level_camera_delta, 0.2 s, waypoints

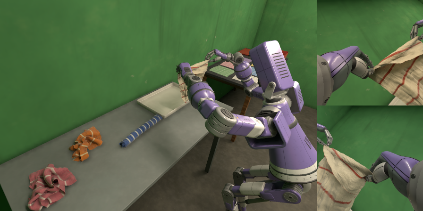R 369 470 1310, -81 58 9, -58 -81 6, 0, tips 14 37 125, 21 49 125, 4 48 126, -13 47 121. L 163 466 1073, -20 58 79, 15 81 -57, 0, tips 15 -44 122, 22 -57 125, 4 -55 124, -12 -52 122. Base. Camera 1702, 3 56 83, 100 -5 0

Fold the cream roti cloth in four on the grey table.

R493532501498505490500t503522491i499489496m501494497r500500500 L496506504498499499500t502491496i499508497m500501499r500499500 B500500500
